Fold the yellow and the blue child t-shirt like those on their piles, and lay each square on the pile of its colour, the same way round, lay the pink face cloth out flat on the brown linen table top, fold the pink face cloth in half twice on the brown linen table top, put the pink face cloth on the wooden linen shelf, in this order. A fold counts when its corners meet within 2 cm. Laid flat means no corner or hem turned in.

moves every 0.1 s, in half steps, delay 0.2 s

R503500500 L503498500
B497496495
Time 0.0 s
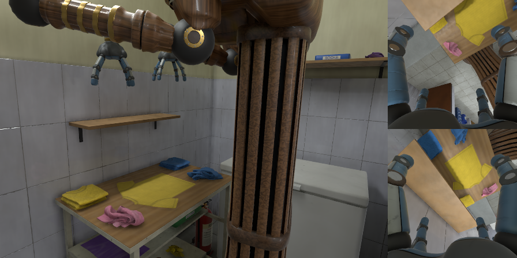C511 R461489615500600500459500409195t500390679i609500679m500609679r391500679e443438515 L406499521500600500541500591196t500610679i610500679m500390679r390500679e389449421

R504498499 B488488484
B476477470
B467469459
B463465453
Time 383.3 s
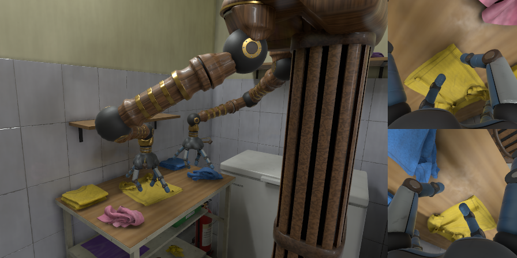C511 R502620589500600500441500419055t500463679i643500660m500537679r354500657e595518625 L443629526500600500441500419054t500537679i646500657m500463679r354500658e440532424

L514518514
L514520514
L513522513500498500500
L511524511
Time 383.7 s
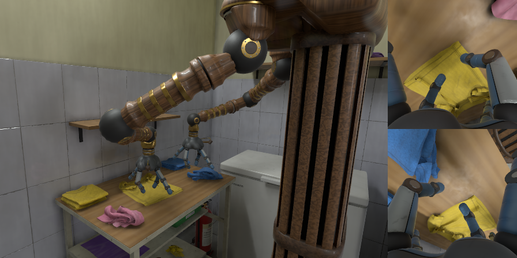C511 R502620589500600500441500419055t500463679i643500660m500537679r354500657e595518625 L446633529500600500441500419054t500537679i646500657m500463679r354500658e442535429

L513526510
L509526508
L508526507
L505526503
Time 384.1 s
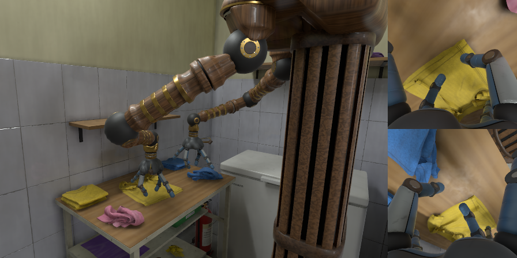C511 R502620589500600500441500419055t500463679i643500660m500537679r354500657e595518625 L448639532500600499442500419054t500537679i646500657m500463679r354500658e444538432

L504524502
L503522500
L503518500
L503514500
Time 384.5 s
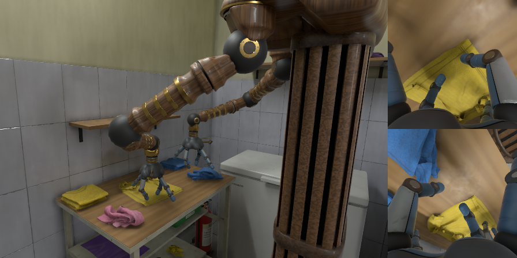C511 R502620589500600500441500419055t500463679i643500660m500537679r354500657e595518625 L449645533500600499442500419054t500537679i646500657m500463679r354500658e446540435

L502508499
hold
hold
hold
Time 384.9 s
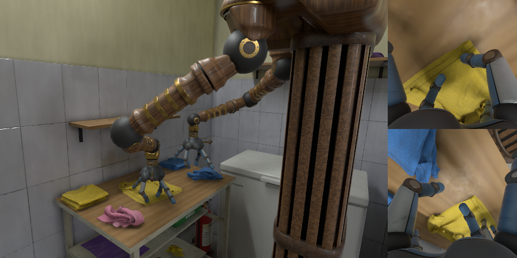C511 R502620589500600500441500419055t500463679i643500660m500537679r354500657e595518625 L449647533500600500442500419054t500537679i646500657m500463679r354500658e447541435

L502502496
L502504496
L502504499
L502504499
hold
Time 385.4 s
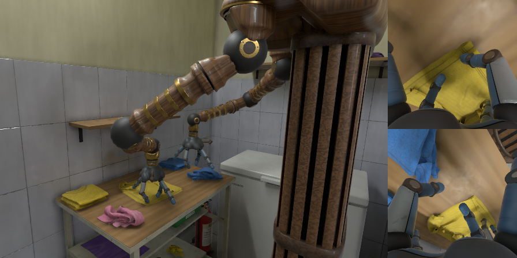C511 R502620589500600500441500419055t500463679i643500660m500537679r354500657e595518625 L449648533500600500442500419054t500537679i646500657m500464679r354500658e447541435

hold
L500502497
Lm499499500
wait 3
L498502494
L495502491
L494502489m500499501
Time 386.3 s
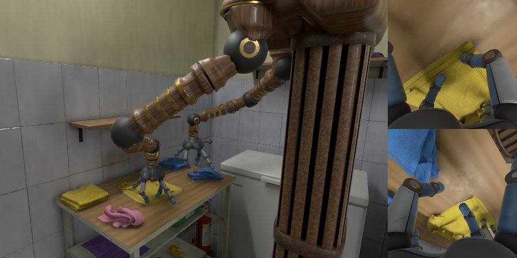C511 R502620589500600500441500419055t500463679i643500660m500537679r354500657e595518625 L449648533500600500441500419054t500536679i646500657m500463678r354500658e447541435

L494502487t500501500
L493502485
L492502486
L490502485m500501500
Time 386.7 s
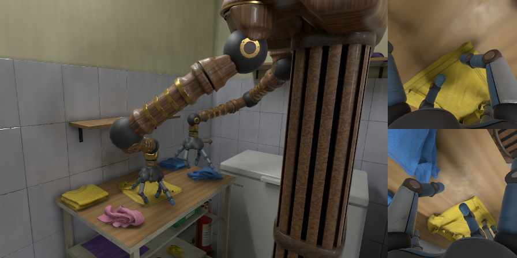C511 R502620589500600500441500419055t500463679i643500660m500537679r354500657e595518625 L448648531500600500441500419054t500536678i646500657m500462679r354500658e447541433

L490502485t500501500
L490502485t500502500
L490502485t500502501
L490502485
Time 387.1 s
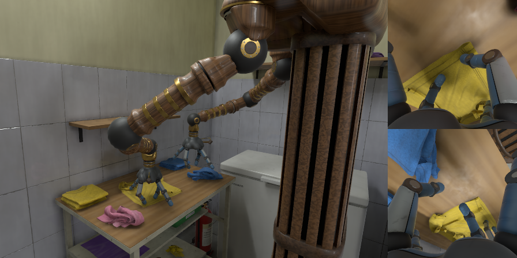C511 R502620589500600500441500419055t500463679i643500660m500537679r354500657e595518625 L446648529500600500441500419054t500536678i646500657m500463679r354500658e446541430

L493502485m500501500
L494504487t500498499i498500502m500506498r501500501
L493502488t500495498i493500506m500509497r505500505
L494502489t500497499m500507498r509500507
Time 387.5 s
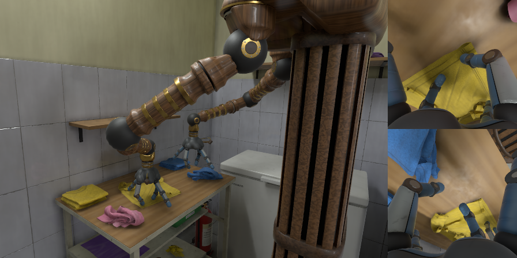C511 R502620589500600500441500419055t500463679i643500660m500537679r354500657e595518625 L444648526500600500441500419052t500536678i646500657m500464678r354500658e446541428

L497500492i492500506m500503499r509500507
Lt500501501i492500506m500499501r507500506
L500500497t500502501i493500505r506500504
L500500497t500502501i496500503m500498501r503500502
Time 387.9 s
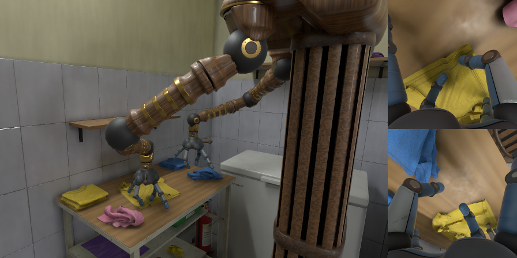C511 R502620589500600500441500419055t500463679i643500660m500537679r354500657e595518625 L443648525500600500442500419043t500532677i637500665m500470677r364500665e446541427

Li501500499m500498501r498500498
Li504500497
R498500494t500502499i502500498m500497499 L500498497t500502501i505500497m500498501r495500497
R493504485500502500500t500505498i500500499m500493497r501500502 L500490497500502500500t500503501i506500496m500497501r495500496
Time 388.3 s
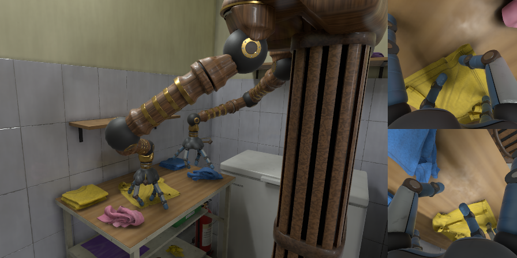C511 R502620589500600500441500419055t500463679i643500660m500537679r354500657e595518625 L443648525500600500442500419044t500532677i635500666m500469677r365500666e446541427

R489508476502504499500t500501499i503500497m500498499r499500500 L499482496t500503501i507500494m500496501r493500494
R486512470502506499500t500500501i505500496m500501501 L499478496501504502500t500502501i507500494r494500495
R483514465500508500500i503500497 L498478494501506502500i505500496r495500495
R480516462501508502500t500499501i505500496 L498478494500506500500r495500496
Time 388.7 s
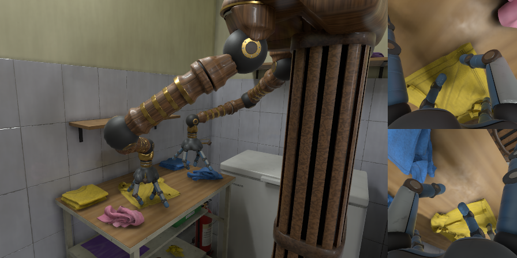C511 R499622585501600500439500421049t500465678i642500661m500534678r353500657e591520623 L443645524500600500440500420050t500535678i641500662m500466678r361500664e445539426

R479518461501508502500i502500498 L497480492500508500500r495500496
R478518459500508500500 L497482492500510500500r495500496
R475518459500510500500e459520481 L498482491500510500500i501500499r496500496
R476516457501510502500 L497484490500510500500
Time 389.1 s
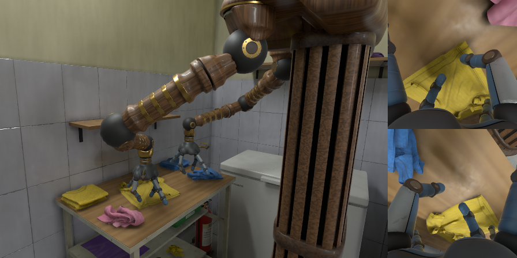C511 R494626577501600500434500425052t500464679i646500658m500535679r353500657e585526619 L442641523499600500435500424052t500536679i645500658m500465678r357500660e443536424

R476516457501508502500 L496486488499510498500
R478516459500508500500 L497486490499510498500
R479516461500506500500 L497488490500508500500
R481516464500506500500 L497492490500508500500
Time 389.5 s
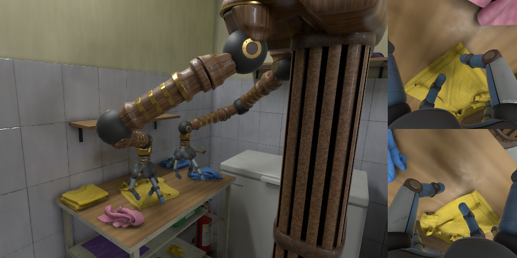C511 R489630568501600500429501430052t500464679i646500657m500535679r353500657e577531614 L441638521500600500429500429052t500536679i646500657m500465678r354500658e441534422

R482512468501506502500 L497496490500508500500
R486510473500506503500 L498496491500506500500
R491508479 L498498494500504500500
R496502488500502500500 L500498497
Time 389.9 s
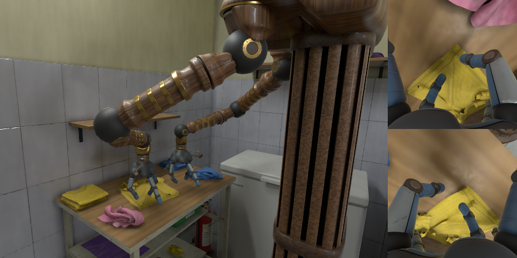C511 R485634561501600500425501434052t500464679i646500657m500535679r353500657e572535610 L440637519500600500425500433052t500536679i646500657m500465678r354500657e440532420

hold
hold
hold
hold
R503500500
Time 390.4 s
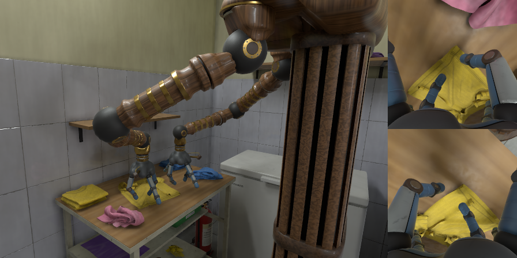C511 R484634559501600500425501434052t500464679i646500657m500535679r353500657e571535609 L440637519500600500425500434052t500536679i646500657m500465678r354500657e440532420

R502500503
hold
hold
hold
R498502494 L507500505
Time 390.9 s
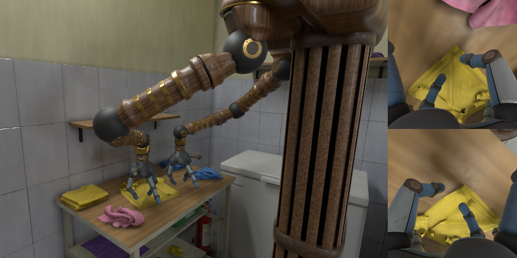C511 R484634560501600500425501434052t500464679i646500657m500535679r353500657e571535609 L440637519500600500425500434052t500536679i646500657m500465678r354500657e440532420

R494506489500502500500 L509502511
R490510487500504500500e483504488 L512504516
R489512486500506503500e483506488 L512506516
R489514486500506503500 L514510517
R492514486500506500500 L512512516
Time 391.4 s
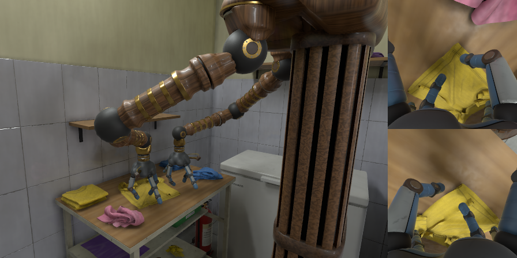C511 R482636558501600500423501436052t500464679i646500657m500535679r353500657e568536607 L441637521500600500425500434052t500536679i646500657m500465678r354500657e441533423

R493516491500506500500 L511512511500498500500
R494518492501506502500 L508512507
R499518496 L502514503
R502518499498502501500 L503516500
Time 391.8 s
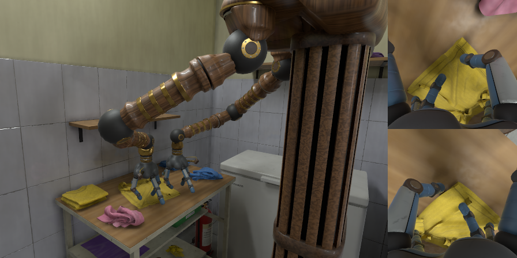C511 R480640555500600500420500440052t500464679i646500657m500535679r353500657e566539604 L443641525500600499425500433052t500536679i646500657m500465678r354500657e442535427

R502518499498502501500 L503516500
R502518499 L502518499
R502516499 L502516499
R502514499 L503512500
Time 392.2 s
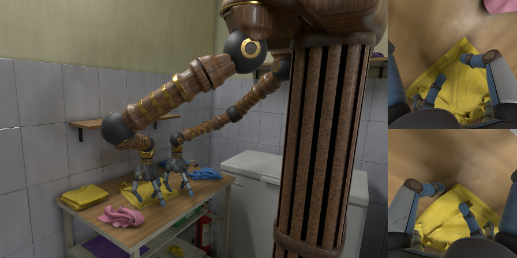C511 R479644555500600500419500441052t500464679i646500657m500535679r353500657e566541603 L443644525500600499425500433052t500536679i646500657m500465678r354500657e443537428

R502508499 L502506499
hold
R503498500
hold
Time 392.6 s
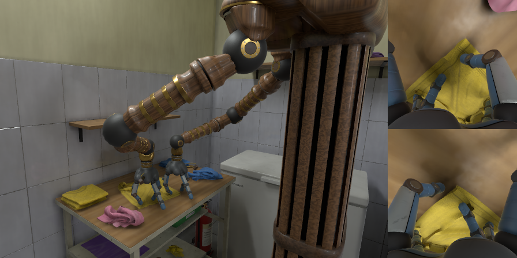C511 R479647555500600500419500441052t500464679i646500657m500535679r353500657e566542602 L443647525500600500425500433052t500536679i646500657m500465678r354500657e444538428

hold
R502502499
R502506499
R502506499
R503506500
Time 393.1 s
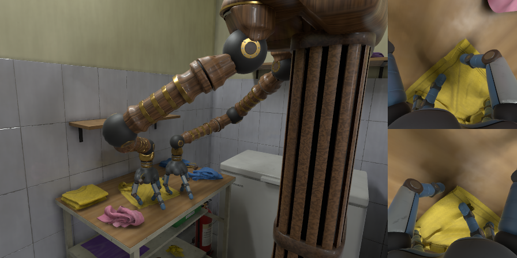C511 R479647555500600500419500441052t500464679i646500657m500535679r353500657e566543602 L444647525500600500425500433052t500536679i646500657m500465678r354500657e444538428

R503504500
Rm501502501
hold
Rm501503501
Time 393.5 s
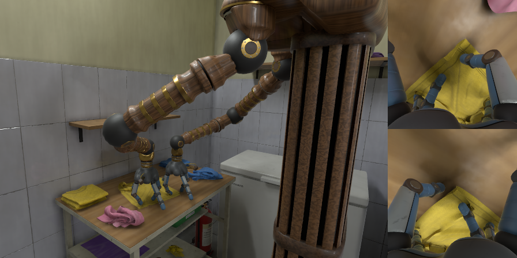C511 R479648555499600499419499441051t500464679i646500657m500535678r353500657e567543602 L444647525500600500425500433052t500536679i646500657m500465678r354500657e444538428

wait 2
L502500499
R503502500 L502502499
Rm501503502 L503502500
L503500500
Rm501504502
L502500499m500499501
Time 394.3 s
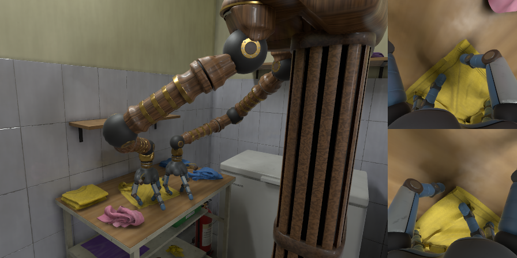C511 R479648555499600499419499441051t500464679i646500657m500535678r353500657e567543602 L444647525500600500425500433051t500536679i646500657m500465678r354500657e444538428

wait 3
Rm500504502 L502502499
hold
Rm500505502 Lm500498500
hold
hold
Rm501505503 L499500496m500498501
L496502495
L494502492
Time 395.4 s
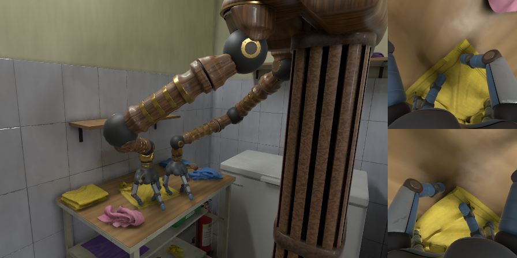C511 R479648555499600499419499441051t500464679i646500657m500535678r353500657e567543602 L443648525500600500425500433052t500535679i646500657m500464678r354500657e444538428

L493502491
L491502489m500500501
L490502490
L489502489t500501501
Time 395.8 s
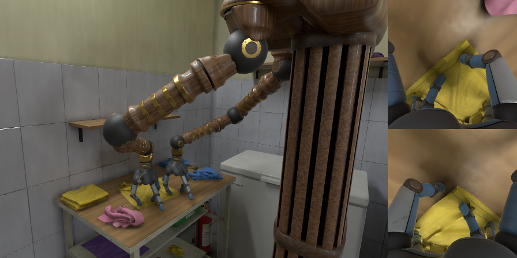C511 R479647555499600499419499441051t500464679i646500657m500535679r353500657e567543602 L442648524500600500425500433053t500535679i646500657m500463679r354500657e444538427

L490502487m500502500
Rm500506502 L490502487t500501501
L489502489
L487502487t500502500m500504499
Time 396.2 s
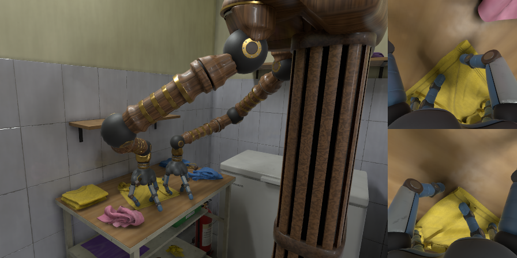C511 R479647555499600499419499441051t500464679i646500657m500535679r353500657e567543602 L440647522501600500425501433054t500535679i646500657m500462680r354500657e443537425

L487502487
L490502487m500504499
L491502489
Rm500505501 L493500491501500502500
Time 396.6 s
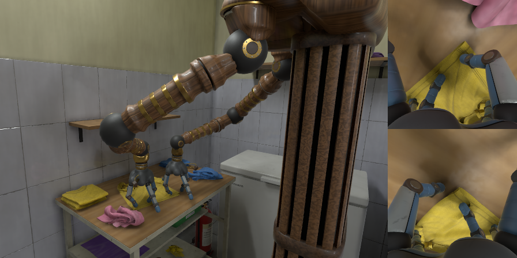C511 R479648555499600499419499441052t500464679i646500657m500536679r353500657e567543602 L438648520500600500425500433052t500536679i646500657m500464679r354500657e443537423

L493500491
L494502492
L495502494
Rm500504502 Lt500502501
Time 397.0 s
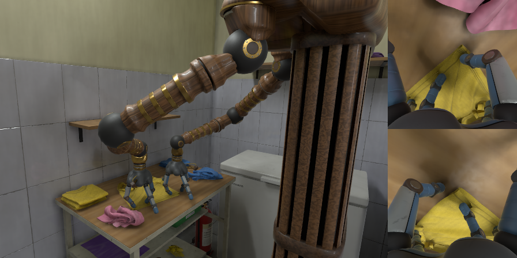C511 R479648555499600499419499441053t500464679i646500657m500537679r353500657e567543602 L436648518500600501425500433051t500535678i646500657m500465679r354500657e443537421

hold
Rm500503502 Lt500503502
hold
Lm500500499
Rm500502502 L500502497
L498502497m500499500
L496502495t500505501
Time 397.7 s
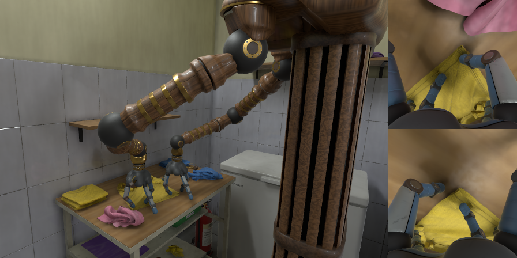C511 R479648555499600499419499441053t500464679i646500657m500537679r353500657e567543602 L435648517500600501425500433050t500534679i646500657m500465678r354500657e443536421

L498502494
L497502492
L495502494t500505502
L496502495
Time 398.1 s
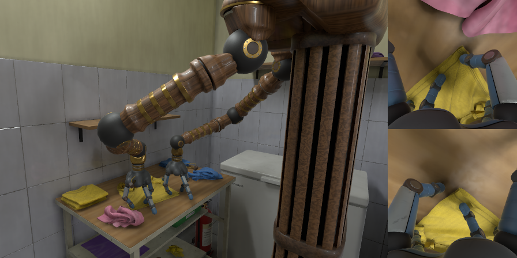C511 R479647555499600499419499441053t500464679i646500657m500536679r353500657e567543602 L434648517500600501425500434052t500536678i646500657m500464679r354500657e443536420

Rm500502501 L498502494
L498502494
hold
Lm499501500
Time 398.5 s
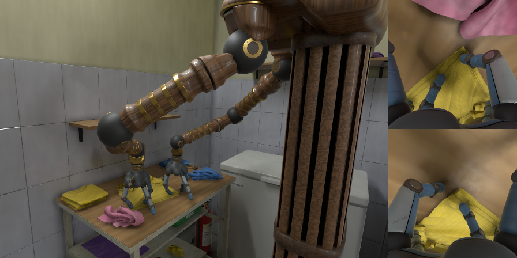C511 R479647555499600499419499441053t500464679i646500657m500536679r353500657e567543602 L434648516500600501425500433053t500536679i646500657m500464679r354500657e443536420

L500502497
hold
Rm499501501 Lm500502500
hold
R503498500
R502494499503500498500
R499492498 Lt500503502
R496490495m500499499
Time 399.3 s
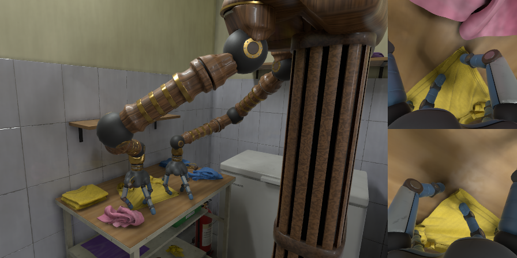C511 R479647555499600500419499441054t500464679i646500657m499537680r353500657e566543602 L434648516500600501425500433053t500536679i646500657m500464679r354500657e443536420

R494492492500500497500
R491496489m501499499
R489500489
R490500490 Lt500504501
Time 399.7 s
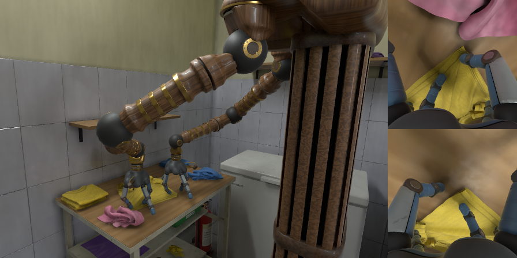C511 R478646554501600500419501441053t500464679i646500657m499537679r353500657e564542601 L433647516500600500425500433051t500536679i646500657m500465679r354500657e443536420

R492502493
R495504497
R499508498 Lm500499499
R500508500
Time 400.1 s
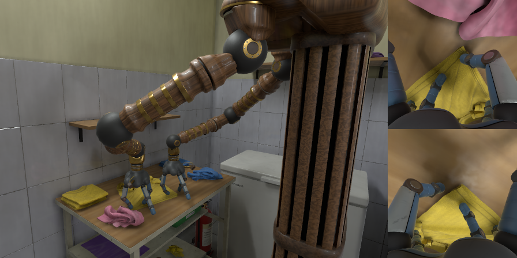C511 R475646552501600500419501441052t500464679i646500657m500536679r353500657e561543599 L433648516500600500425500433051t500536679i646500657m500465679r354500657e443536420

Lm500499500
hold
hold
R503502500
R503504500m499501501
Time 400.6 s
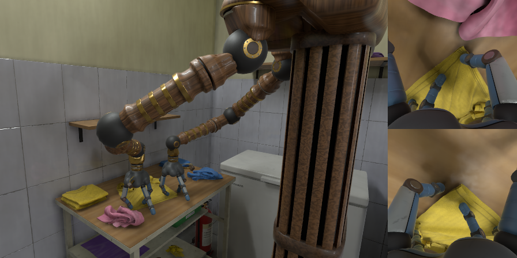C511 R475648552501600500419501441051t500464679i646500657m500535678r353500657e561543598 L433648516499600500425500433052t500536679i646500657m500465678r354500657e443536420

R503504500
Lt500503501m500499501
hold
hold
Rm499502502
R503502500
Rm499503502
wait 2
Rt500503500m500498501 Lm500498500
R502502499t500505500m500496501
R499502498t500505500m500496500
R498504497t500505500m500495500 Lm501498501
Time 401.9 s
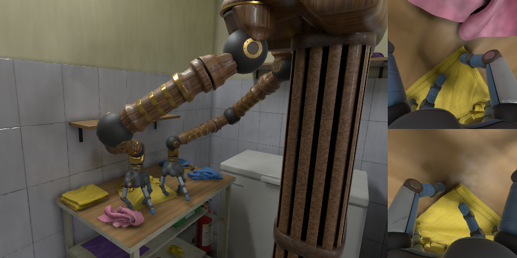C511 R475648552500600500419500441048t500466679i646500657m500534679r353500657e561543598 L433648516500600500425500433052t500536679i646500657m500465679r354500657e443536420

R498504497t500505500m500495500
R498502497t500505500
R499502498t500505500m500497501
R500502497t500505500m500497501
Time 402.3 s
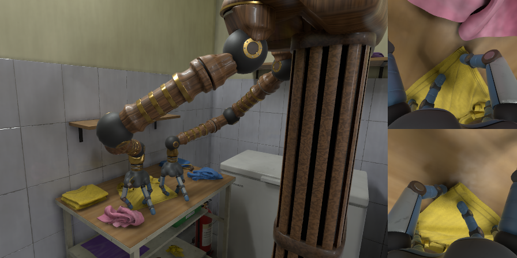C511 R473648551501600500419500441035t500472679i646500657m500527678r353500657e560543597 L433648516500600500425500433053t500536679i646500657m500464679r354500657e443536420

R499502496t500505500m500497501 Lm500499500
R498502497t500505500m500496501
R498502497t500505500m500497501
R498504497t500505500m500497501
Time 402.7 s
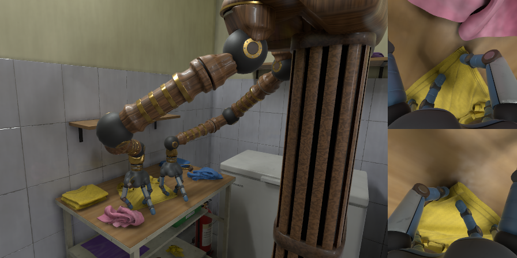C511 R472648550501600500419501441024t500478679i646500657m500522678r353500657e559543597 L433648516500600500425500433052t500536679i646500657m500464679r354500657e443536420

R499502496t500505500m500496501
R499502496t500505500
R498502497t500505500m500497501
R498502497t500505500m500497501 Lm500500501
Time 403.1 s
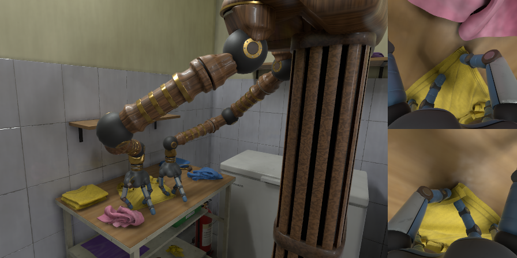C511 R471648549501600500419501441012t500484679i646500657m500516678r353500657e558543596 L433648516500600500425500433052t500536679i646500657m500464679r354500657e443536420

R499502498t500505500m500497501
Rt500506500m500497501
Rt500506499m500496501
Rt500508499m500500501
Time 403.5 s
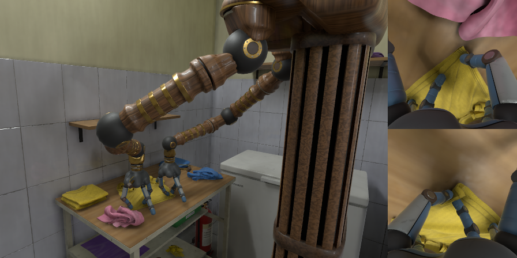C511 R470648549501600500419501441002t500489680i646500657m500511678r353500657e557543595 L433648516500600500425500433052t500536679i646500657m500464679r354500657e443536420

Rt500507497m500496498r501500501
R503504500t500510495i496500504m500491495r503500503 Lm500499500
R502504499t500512493i493500506m500486493r508500507
R502502499i493500506m500486493r509500508
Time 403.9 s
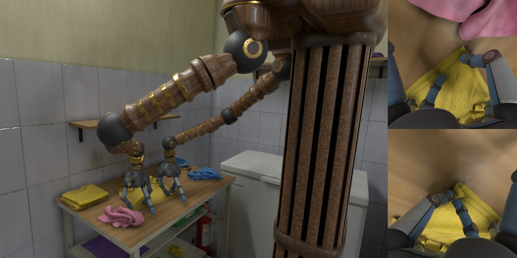C511 R470647549501600500419501441001t500491681i646500657m500511680r354500657e557543595 L433648516500600501425500433052t500536679i646500657m500465679r354500657e443536420

Ri492500506r509500507
Ri492500506r509500507
Ri492500506r507500505
Ri492500505
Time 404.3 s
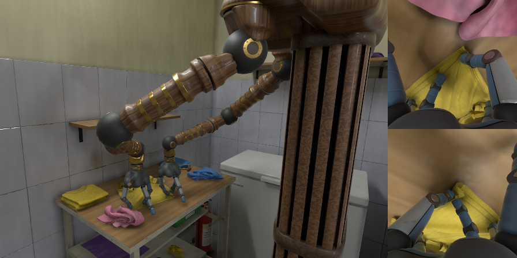C511 R470647548501600500419501441000t500491681i637500665m500510680r365500667e557543595 L433648516500600500425500433052t500536679i646500657m500464679r354500657e443536420

Ri492500505r502500501
Ri492500505r501500501 Lt500502501m500498501
R503496500i492500505r503500502
R503492500i493500504r503500502
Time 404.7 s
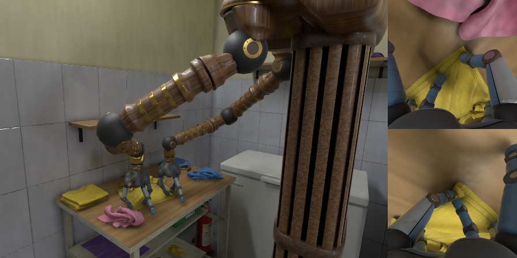C511 R470647548501600500419501441000t500491681i628500671m500510680r371500671e557543595 L433648516500600500425500433052t500536679i646500657m500464679r354500657e443536420

R500490500i496500502r501500501
R500488500 Lm500499500
R503486500i498500500
R503488500r499500499
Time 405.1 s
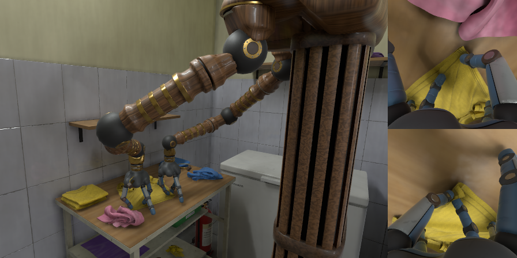C511 R470646548501600500419501441000t500491681i620500675m500510680r372500672e557543596 L433648516500600500425500433052t500536679i646500657m500464679r354500657e443536420

R503492500i497500501
Ri497500501 Lt500503501
hold
hold
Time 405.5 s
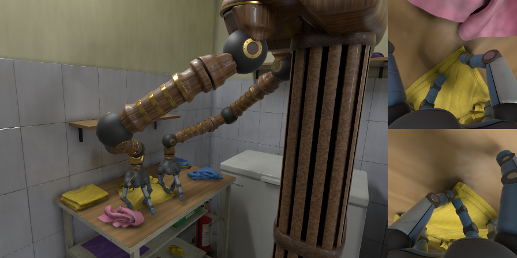C511 R470644549501600500419501441000t500491681i618500676m500510680r375500674e557542596 L433648516500600500425500433052t500536679i646500657m500464679r354500657e443536420

R502500499500500503500 L502498499
R502500499498500504500 L502492499499498498500
R503498500495500507500 L502488499
R503498500493500508500 L502488499t500499500m500501500
